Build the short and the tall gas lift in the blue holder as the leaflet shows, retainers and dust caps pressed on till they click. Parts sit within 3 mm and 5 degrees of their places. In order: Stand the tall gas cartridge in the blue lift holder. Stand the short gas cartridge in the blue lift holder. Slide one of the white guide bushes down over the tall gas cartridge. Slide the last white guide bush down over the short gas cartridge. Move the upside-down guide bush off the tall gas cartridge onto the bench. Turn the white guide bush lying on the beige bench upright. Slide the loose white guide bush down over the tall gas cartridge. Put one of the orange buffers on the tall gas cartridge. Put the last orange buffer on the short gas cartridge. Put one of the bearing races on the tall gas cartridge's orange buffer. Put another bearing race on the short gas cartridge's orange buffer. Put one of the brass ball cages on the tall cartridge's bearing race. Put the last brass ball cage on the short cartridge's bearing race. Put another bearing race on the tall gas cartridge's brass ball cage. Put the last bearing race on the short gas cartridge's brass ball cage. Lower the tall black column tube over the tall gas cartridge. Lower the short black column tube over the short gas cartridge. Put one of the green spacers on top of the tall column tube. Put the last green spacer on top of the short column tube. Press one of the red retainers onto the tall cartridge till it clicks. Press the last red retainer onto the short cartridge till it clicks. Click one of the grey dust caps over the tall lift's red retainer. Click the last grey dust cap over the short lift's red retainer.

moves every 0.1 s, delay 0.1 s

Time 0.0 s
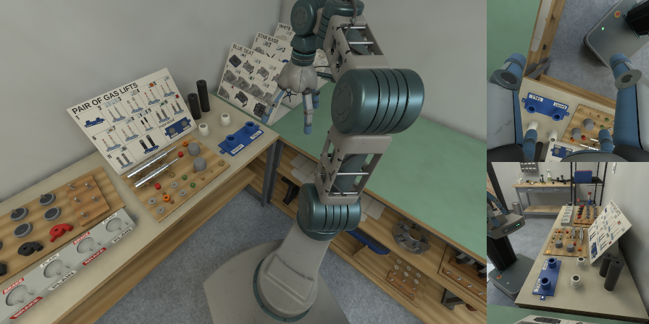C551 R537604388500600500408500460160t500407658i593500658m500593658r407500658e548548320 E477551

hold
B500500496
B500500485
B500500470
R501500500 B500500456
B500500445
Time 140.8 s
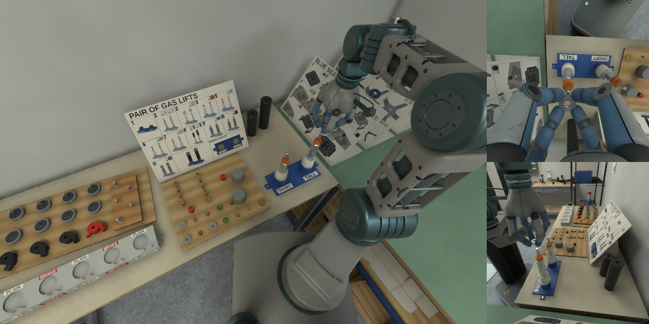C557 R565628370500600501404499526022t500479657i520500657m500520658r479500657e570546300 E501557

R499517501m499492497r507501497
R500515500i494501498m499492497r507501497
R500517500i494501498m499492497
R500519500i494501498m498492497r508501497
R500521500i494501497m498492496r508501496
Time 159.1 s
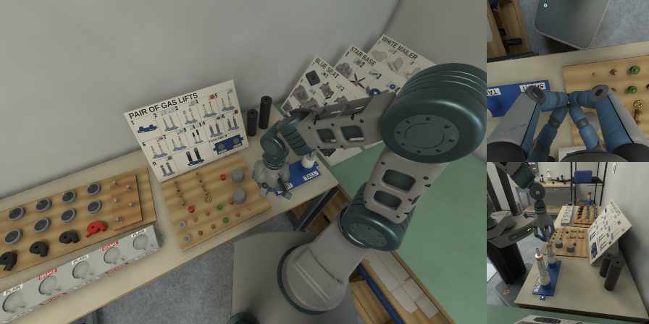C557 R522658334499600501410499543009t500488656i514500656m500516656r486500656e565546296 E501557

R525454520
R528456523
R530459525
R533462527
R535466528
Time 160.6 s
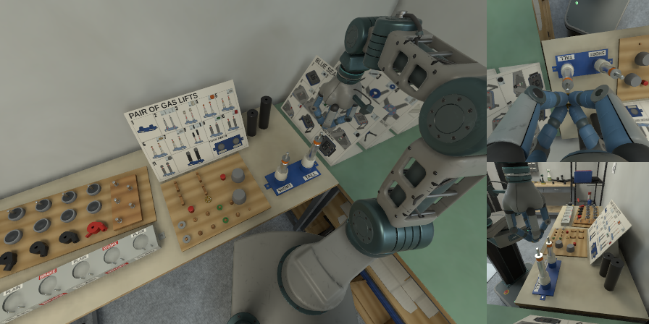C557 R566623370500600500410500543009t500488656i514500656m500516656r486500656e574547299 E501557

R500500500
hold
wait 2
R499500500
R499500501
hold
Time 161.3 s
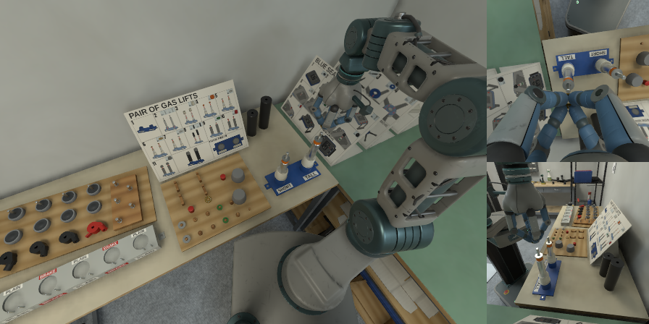C557 R565623370500600500410500543009t500488656i514500656m500516656r486500656e574547299 E501557

hold
hold
R501510499
R501520498
R501520499
R501515499
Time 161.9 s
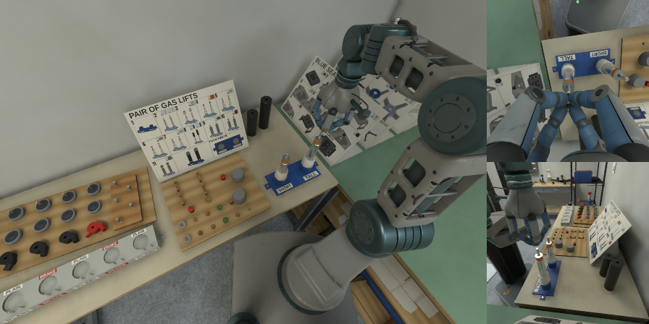C557 R566627370500600500410500543009t500488656i514500656m500516656r486500656e574547300 E501557

R500515499e504503502
R500516500
R501518500
R500519500
R500512500
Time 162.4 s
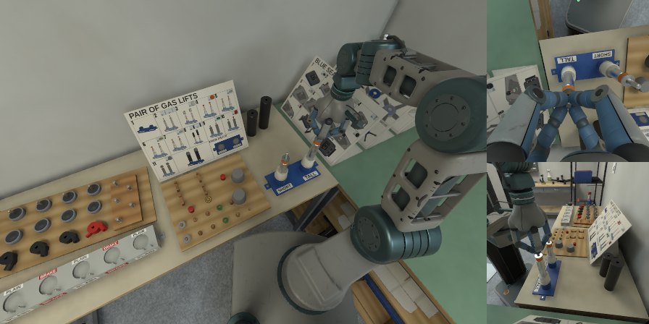C557 R566638370500600500410500543009t500488656i514500656m500516656r486500656e575549302 E501557

hold
hold
hold
hold
Rt500499499i497500498m500496497r503500497
Rt500491501i507500501m500506500r493500500
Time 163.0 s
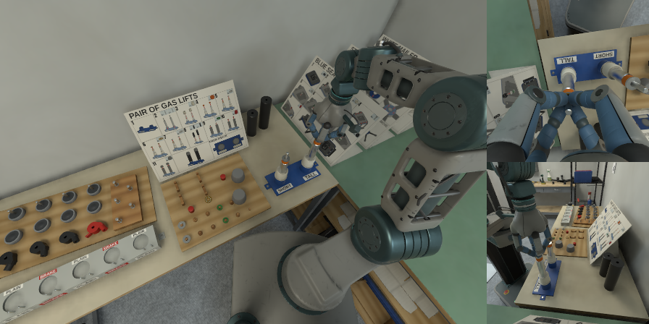C557 R566639370500600500410500543009t500487656i514500656m500516656r486500656e575549303 E501557

Rt500485502i514500502m500512501r487500501
Rt500486502i514500502m500513502r486500502
hold
hold
hold
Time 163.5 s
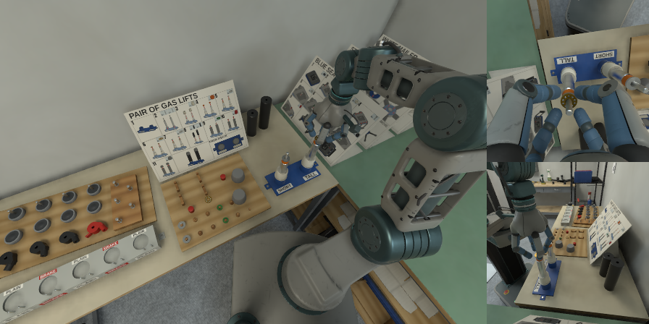C557 R566639370500600500410500543037t500472657i528500657m500528657r472500657e575549303 E501557

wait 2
R500484500t500498500i502500500m500502500r498500500
R497468499
R484466494
R469474489500499500500
R456490485
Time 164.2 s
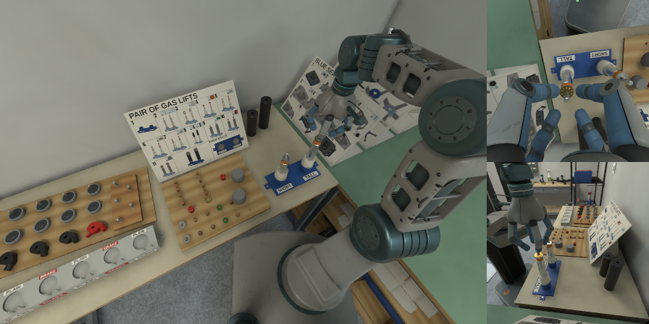C557 R561628368500600501410500543041t500470657i530500657m500530657r470500657e574547298 E501557

R450504482499499500500
R449513481499499500500
R449516482
R449518482500498501500
R450519482
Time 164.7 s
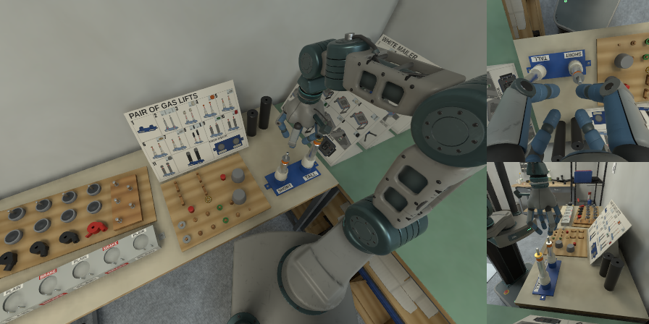C557 R536632359501600500409500541042t500470657i530500657m500530657r470500657e568546298 E501557

R451520482
R451521483500499500500
R451522483499498500500
R451522482499498501500
R452523482500498501500
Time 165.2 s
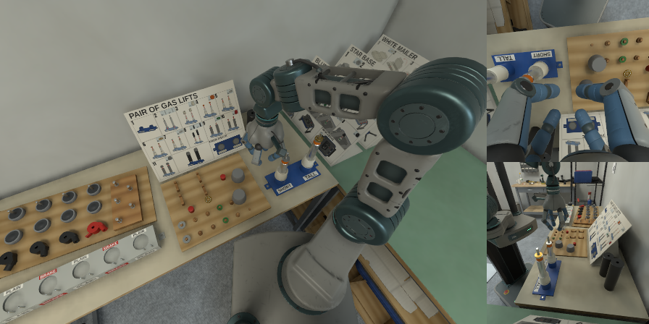C557 R509643349501600500408501539042t500470657i530500657m500530657r470500657e555547305 E501557

R452524483e467510512
R452525483500499501500
R454526483500499501500
R455529484500498501500
R456531485
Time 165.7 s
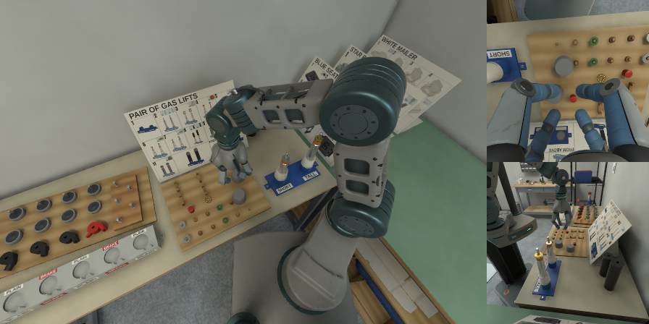C557 R484657339501600500407501537042t500470657i530500657m500530657r470500657e535553312 E501557

R460535486500499501500
R465537488
R476534492500499501500
R487527496
R496515499
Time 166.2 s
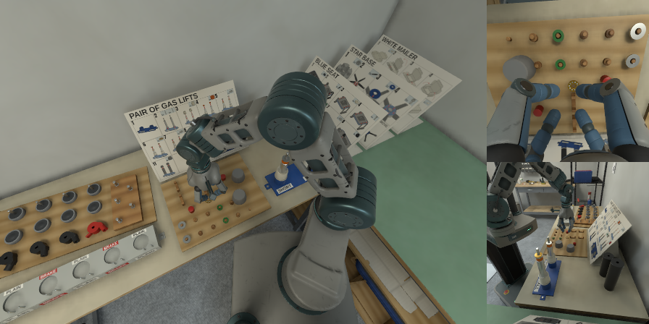C557 R467675333501600500406501535042t500470657i530500657m500530657r470500657e516562315 E501557

R499505500
hold
hold
R501510501
R501520502
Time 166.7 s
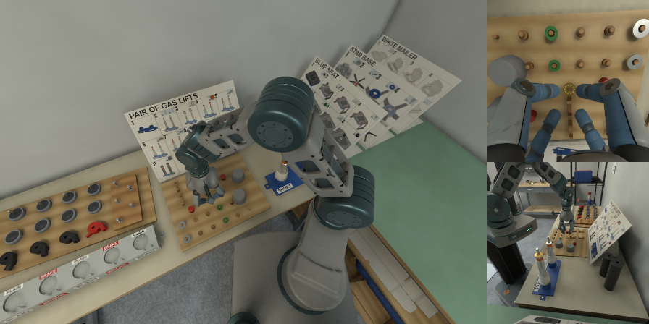C557 R466678333500600500406500535042t500470657i530500657m500530657r470500657e515563315 E501557

R500524502
R500522501
R500517500501500500500
R500512500
R500507500
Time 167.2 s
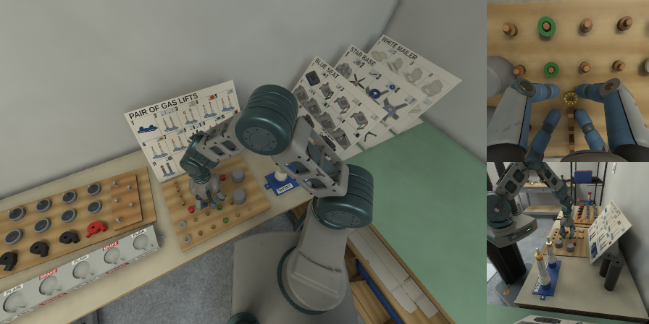C557 R466689333500600500406500535042t500470657i530500657m500530657r470500657e509569318 E501557

hold
hold
Rt500505500i496500500m500495500r504500500
hold
Ri495500500r504500500
Rt500505500i495500500m500495500r504500500
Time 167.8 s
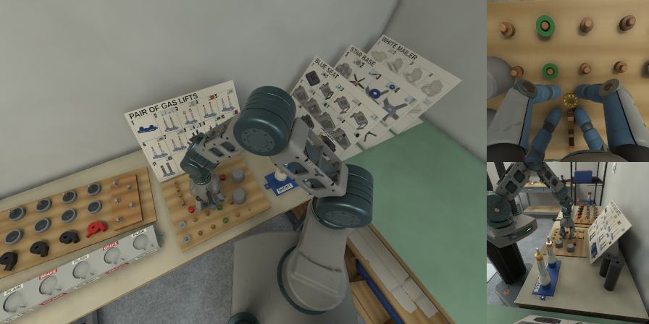C557 R466690333500600500406500535034t500473657i529500658m500526657r473500657e509569318 E501557

Rt500505500i495500500m500495500r504500500
Rt500505500i494500499m500495500r504500500
Rt500505500i493500499m500495500r504500500
Rt500505500m500495500r504500500
Rt500505500i494500500m500500499r504500500
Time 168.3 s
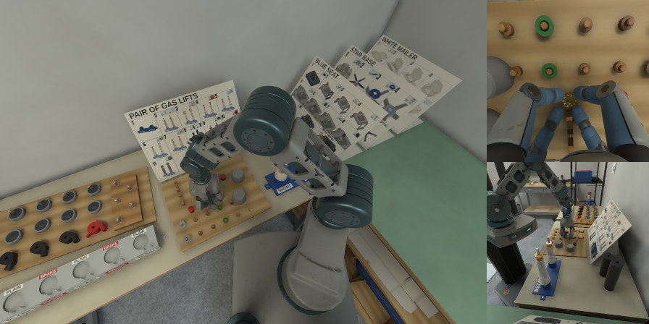C557 R465690333500600500406500534021t500480658i523500658m500521658r478500657e509569318 E501557

Rt500501500i501500500m500501500r504500500
Ri501500500r504500501
R501501501r504500501
Rt500499500r505500500
Rt500502499i497500499m500497499r502500499
Rt500506498i492500497m500492497r507500496
Ri491500496m500491496
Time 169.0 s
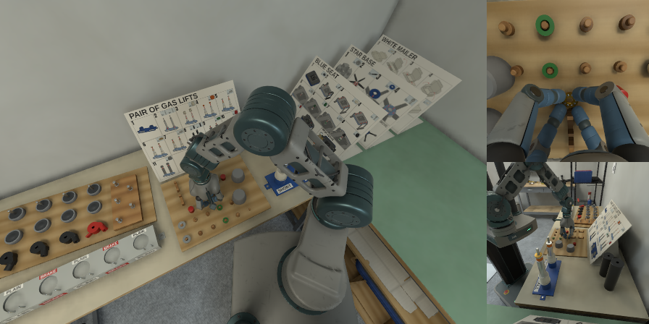C557 R465690333500600501406500535021t500482657i523500658m500522658r484500658e509569318 E501557

Rt500504498r507500496
Rt500503499m500493497
Rt500503499i495500499m500494498r505500498
Rt500503499i494500498m500494498
Rt500504498i493500497m500493497r507500497
R502499501i492500496m500492496r508500496
R504488502
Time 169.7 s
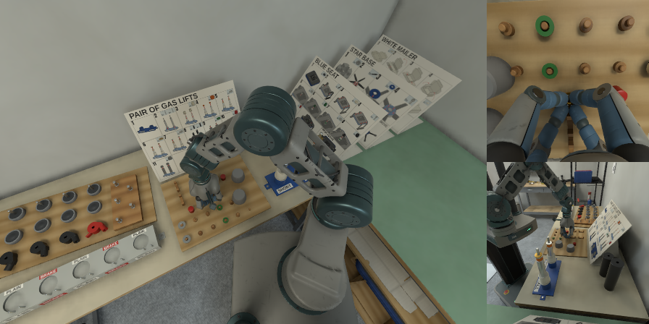C557 R465690333500600500406500534009t500487656i517500656m500516656r488500656e509569318 E501557

R509474504
R521464508
R532461510i493500497m500493496r507500496
R539462511i492500496m500492496r508500496
R542463512
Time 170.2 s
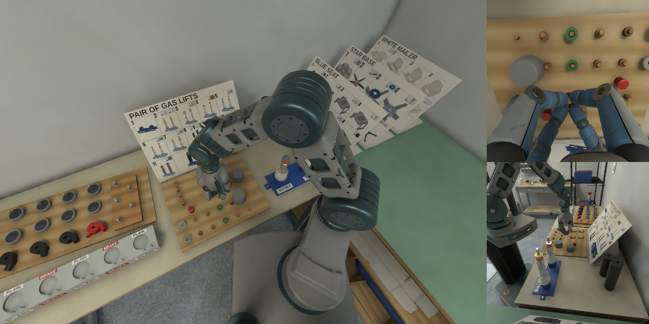C557 R478672337499600501406499535009t500487656i517500656m500516656r488500656e526558315 E501557

R543465513
R543465513
R543466513
R544466513
R545467513
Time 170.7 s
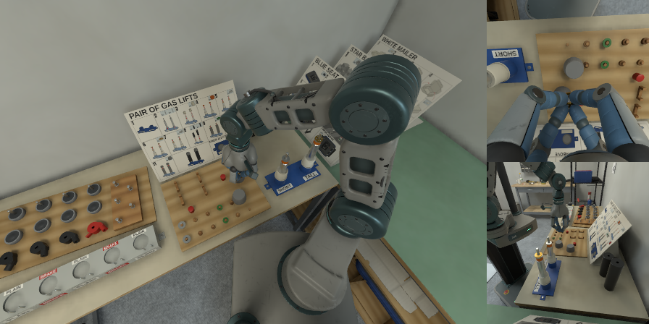C557 R501654344499600501406499535009t500487656i517500656m500516656r488500656e550549308 E501557

R545467514
R544468514
R545469514
R546470514
R545473514
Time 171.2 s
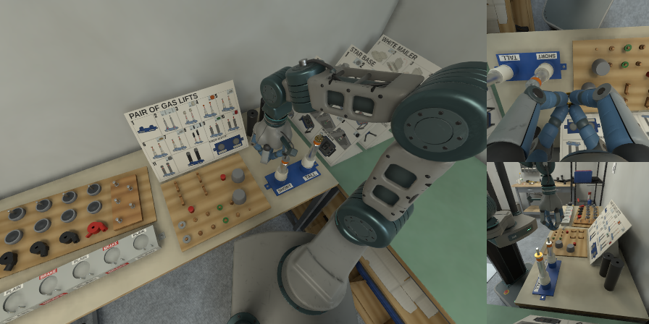C557 R524637351499600501406499535009t500487656i517500656m500516656r488500656e566546298 E501557

R539482512
R531492510
R517498506
Rt500503498i494500497m500494497r506500497
Rt500502499i496500498m500496498r504500498
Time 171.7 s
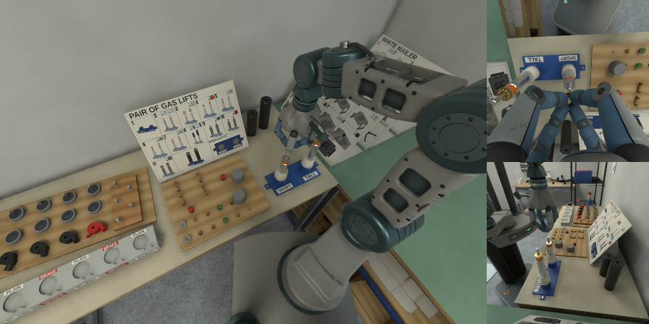C557 R537632356500600500406500535009t500487656i517500656m500516656r488500656e570545295 E501557

hold
hold
R500511500
R500520500
R500520500
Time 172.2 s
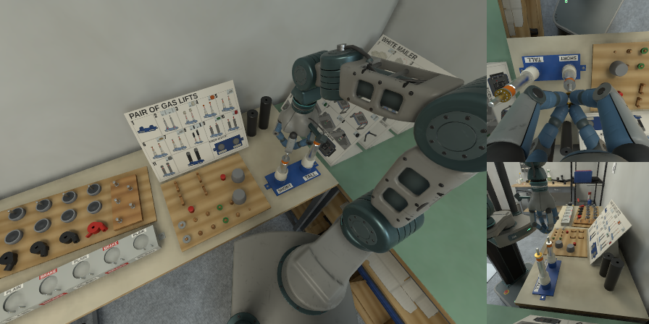C557 R537635356500600500406500535009t500487656i517500656m500516656r488500656e570546295 E501557

R500516499501500500500i495500497m500494497r505500497
R500515499t500504498i493500497m500493497r507500496
R500516500t500502499i496500498m500496498r504500498
R500518500
R500518500
